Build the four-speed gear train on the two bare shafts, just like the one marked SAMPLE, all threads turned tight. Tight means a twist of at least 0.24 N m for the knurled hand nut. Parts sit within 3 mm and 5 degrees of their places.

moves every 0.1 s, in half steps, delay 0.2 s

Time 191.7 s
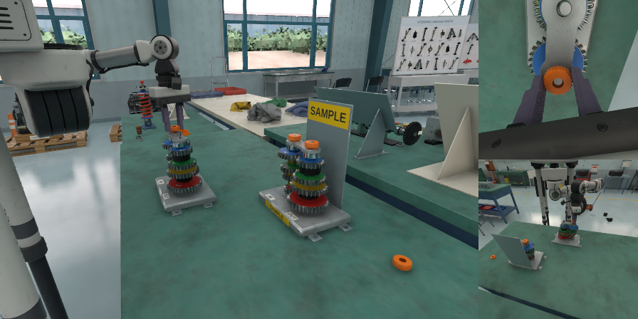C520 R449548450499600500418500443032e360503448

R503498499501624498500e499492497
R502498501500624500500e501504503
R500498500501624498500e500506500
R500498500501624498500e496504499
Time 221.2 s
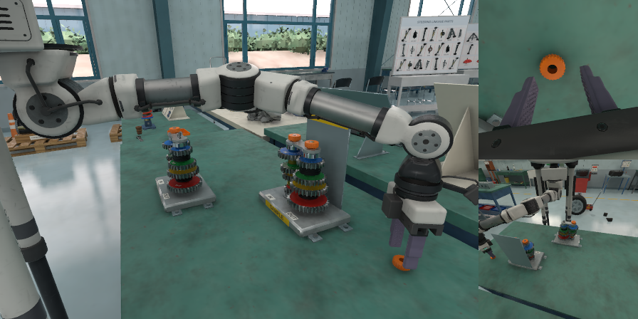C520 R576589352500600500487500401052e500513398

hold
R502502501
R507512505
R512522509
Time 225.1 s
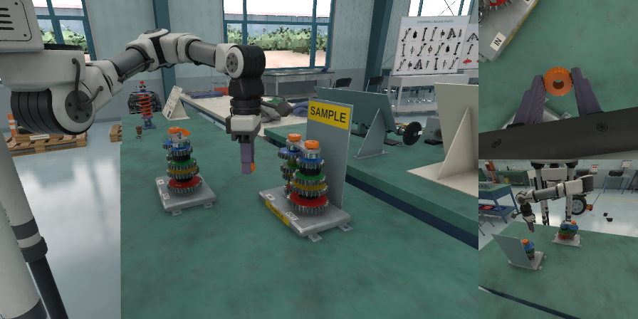C520 R503558393501600500480500402032e442488456

R408462564500494500500
R410460565500494500500
R412458565500494500500
R412458565499496502500
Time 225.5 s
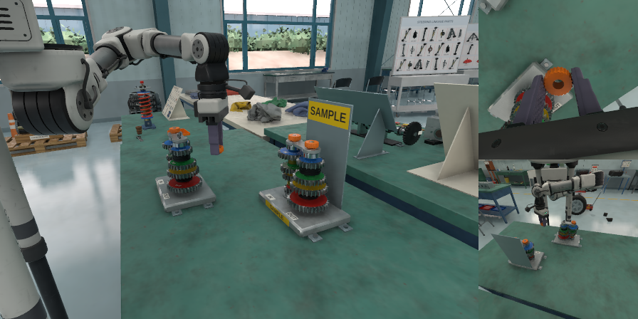C520 R484551406501600500486500401032e415486461

R413460568499496502500
R413464568e367518462
R412476570e371522452
R413488568502498501500
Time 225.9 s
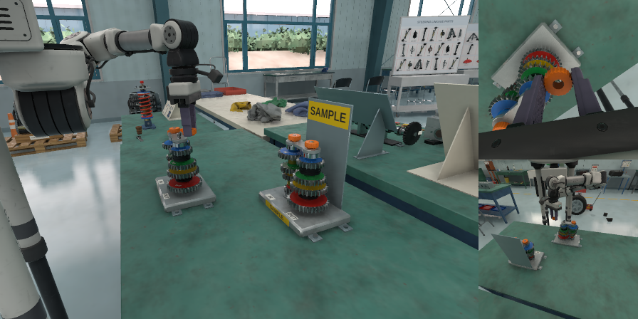C520 R466543419500600500489500401032e386489457

R429504559
R450516543
R474514524
hold
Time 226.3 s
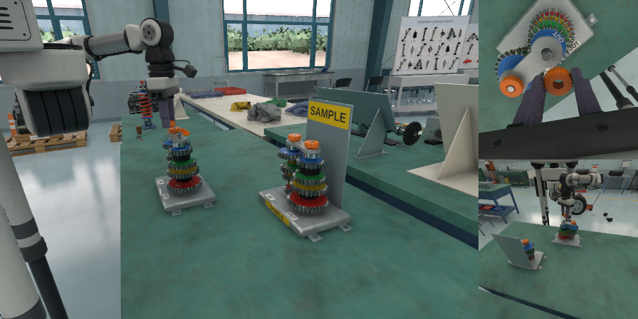C520 R450541432500600500490500401032e362495448

hold
R500500500
R504500501
R522502498
R543502494
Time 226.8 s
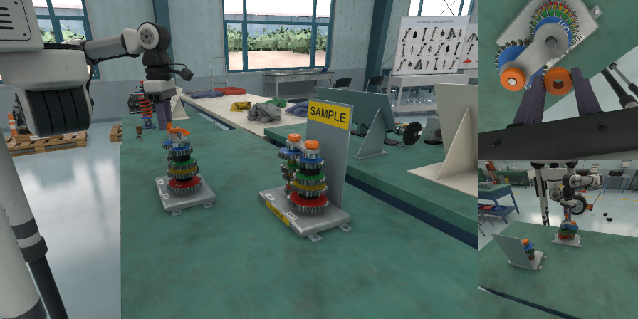C520 R448543434500600501490501401032e359498446

R546506496
R537510497
R520514499
R507518498
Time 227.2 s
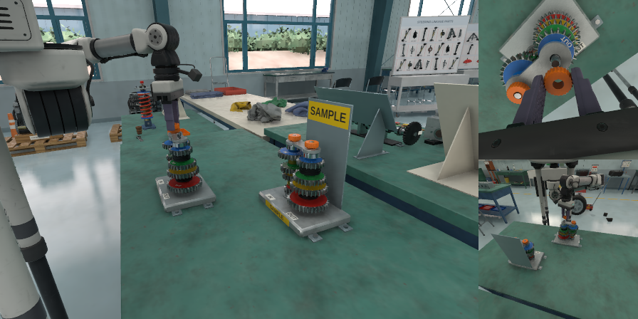C520 R454543433500600501490500401032e366496450

R500520500
R500518500
R500512500
hold
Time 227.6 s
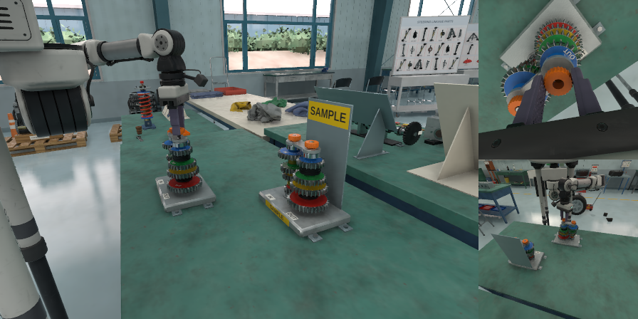C520 R457547433500600501490501401032e368496452

hold
R502504501500544500500
R502504501500588500500
R501504503500610500500
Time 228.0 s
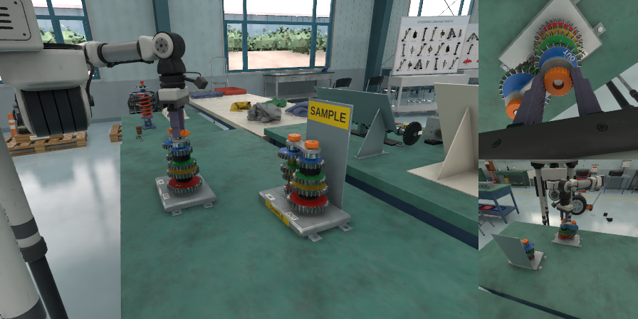C520 R457548433500600500490500401032e368497452

R501504503500612500500e500520506
R501504503501612498500e500508500
R501504503501612498500e499500497
R501502503500614500500e499506502
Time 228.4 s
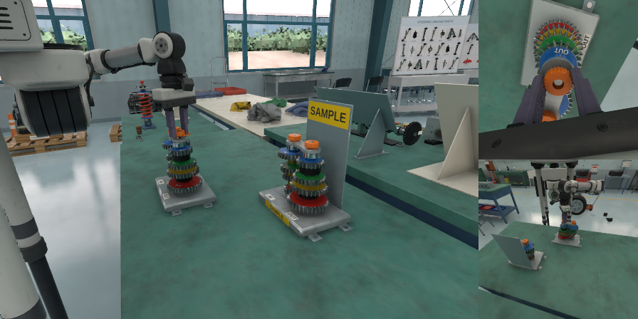C520 R457548433500600500430500429032e370504454

R501502503500614500500e499510504
R501502503501614498500e498502499
R501502503501612498500e501498498
R501502503501612498500e495492496
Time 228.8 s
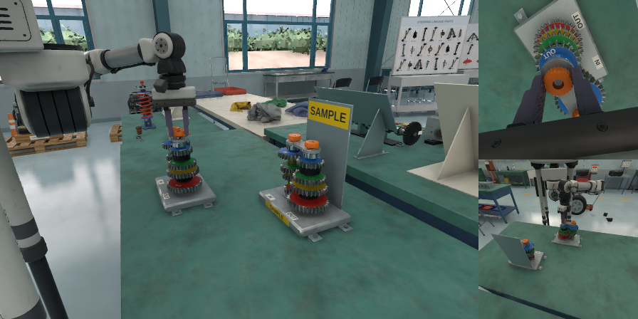C520 R457548433500600500400500500032e370504454

R501502503501612498500
R501502503501614498500e501498498
R501502503501614498500e500504500
R501502503501612498500
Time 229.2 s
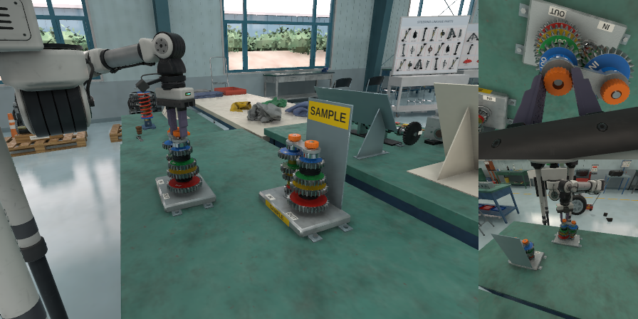C520 R457548433500600500429500571032e370504454

R501502503501606498500
R501502503501570498500
hold
hold
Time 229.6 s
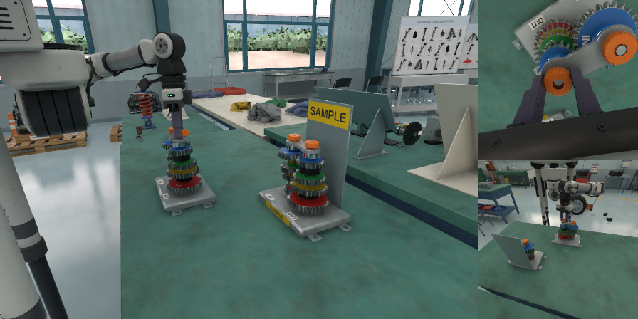C520 R457548433500600500499500600032e371508455

hold
R501502503500502500511
hold
hold
hold
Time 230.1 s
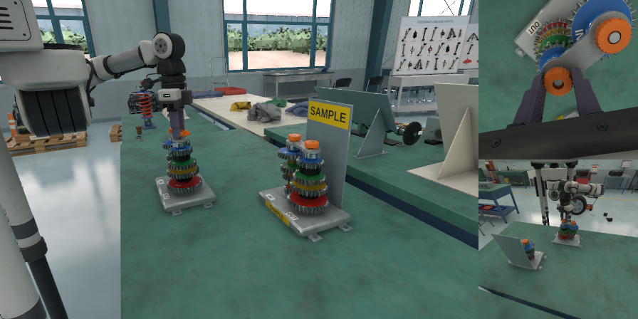C520 R457548433500600500511500599032e371510456

hold
hold
R501500498500474500500e495482496
R501500498500426500500
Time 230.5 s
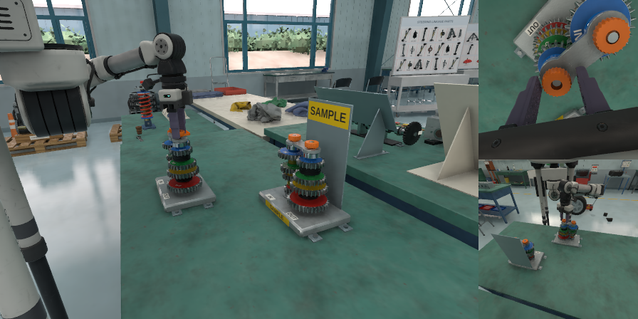C520 R457549433500600500512500599043e371510456

R498500499500390500500
R498500499500378500500
R500500500499378502500
R502500501499378502500e492440482
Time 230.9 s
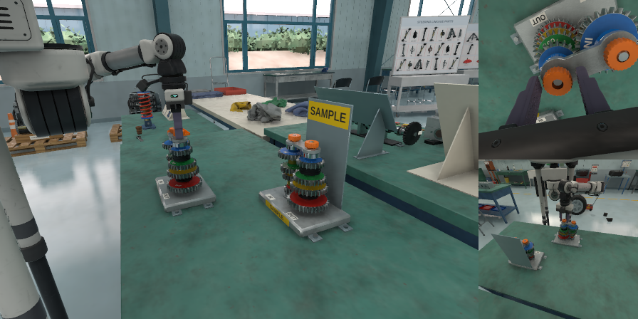C520 R457549433500600500469500595043e369504454

R502500501500376500500
R500498500500376500500
R499500497498376499500
R500500500498376499500e496476488
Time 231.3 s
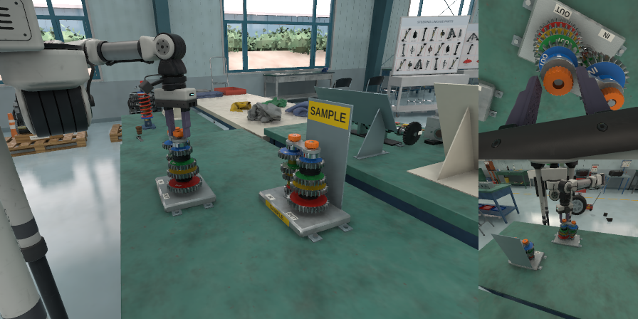C520 R457549433500600501407500538043e368493450

R500500500500376500500e498500499
R500500500500378500500e502502501
R500500500499378502500e501504503
R500500500500376500500e501496498
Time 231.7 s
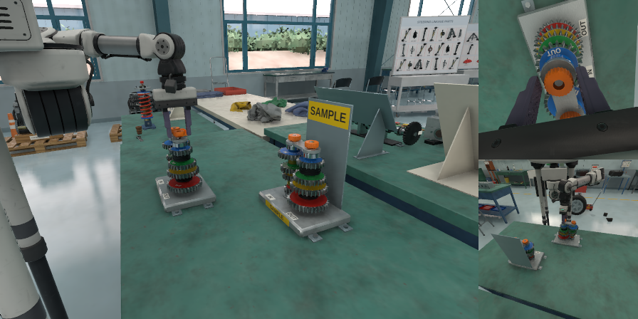C520 R457549433500600500412500453043e367487448

R500500500500376500500e499504502
R500500500500376500500e498500499
R500500500500376500500e500502500
R500500500500376500500e500504500
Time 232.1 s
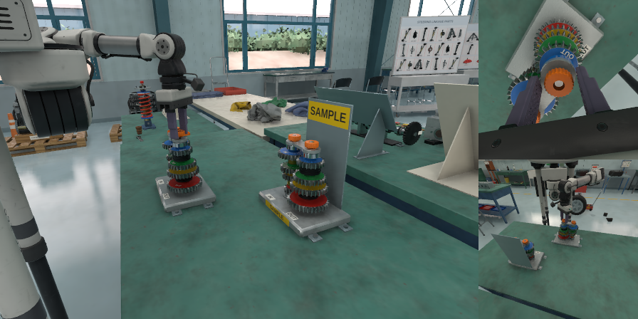C520 R457549433500600500480500402043e367486448

R500500500500378500500e501496498
R500500500500378500500e501504503
R500500500499376502500e500496500
R500500500498376499500e503502499
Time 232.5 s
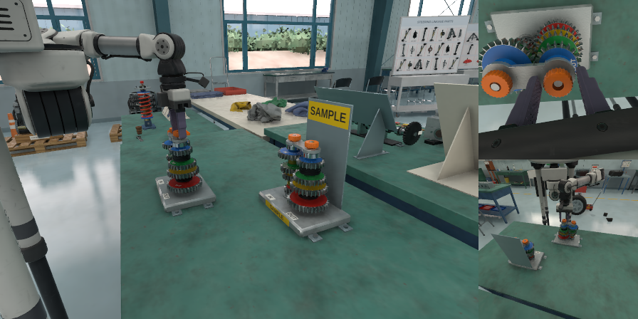C520 R457549433500600500562500421043e367487448

R500500500500376500500e500502500
R500500500500376500500e503498499
R500500500499376502500e501502503
R500500500499376502500e499490497
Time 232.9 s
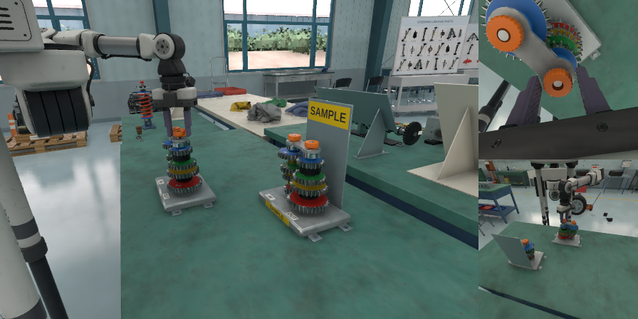C520 R457549433500600500600500497043e367487448

R501500498500404500500
R500500500500450500500
hold
hold
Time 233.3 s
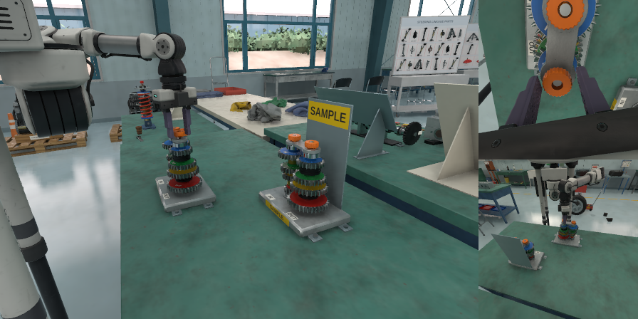C520 R457549433500600500571500571043e367484447

R500500500500500500500
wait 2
R500500500500500500460
R500500500500500500460
R500500500500500500460
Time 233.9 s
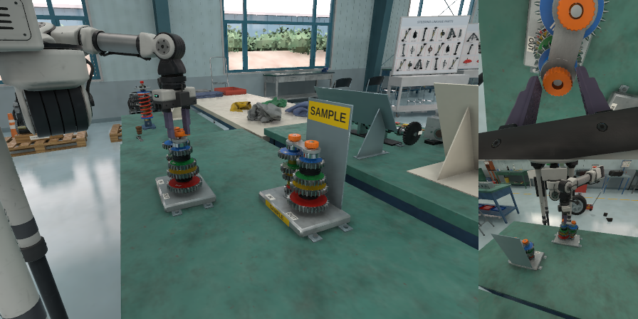C520 R457549433500600500566500575043e367483446

R500500500500500500460
hold
hold
R502500501500526500500
R502500501500572500500
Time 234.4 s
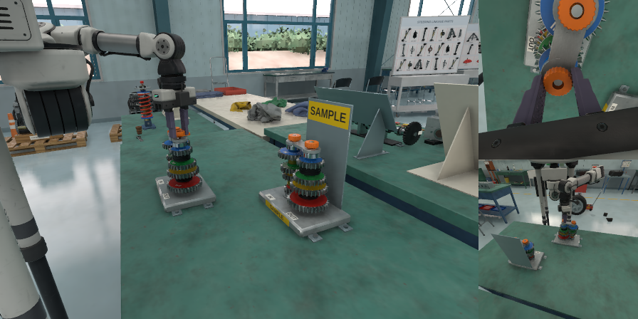C520 R457549433500600500566500575032e367483446

R501500503501608498500
R501500503501622498500e503568527
R501500503501624498500
R501500503501624498500
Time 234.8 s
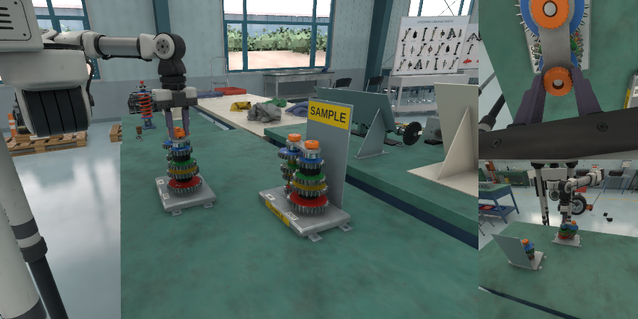C520 R457549433500600500591500542032e367489449

R501500503501622498500
R501500503501622498500e508540512
R501500503501624498500e500518504
R501500503501624498500e499516504
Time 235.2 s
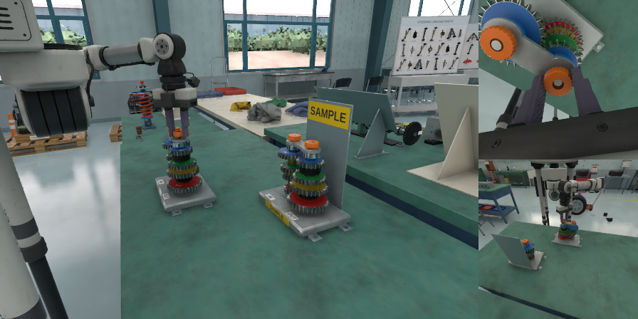C520 R457549433499600500595501468032e369501453

R501500503501622498500e498502499
R501500503499622497500e500508500
R502500501499624497500e497496497
R502500501501624498500e500504500
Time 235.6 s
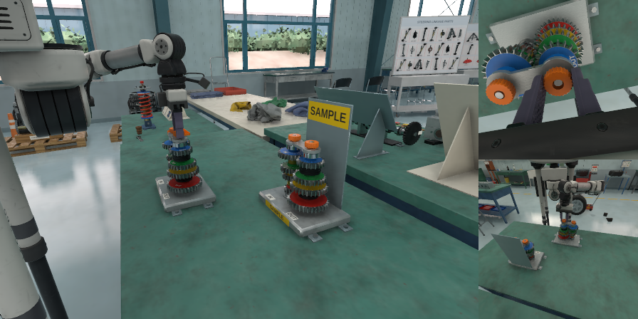C520 R457549433499600500527501404032e370504454

R502500501501624498500e499494497
R502500501500622500500e501504503
R502500501500622500500e498492499
R502500501501622498500
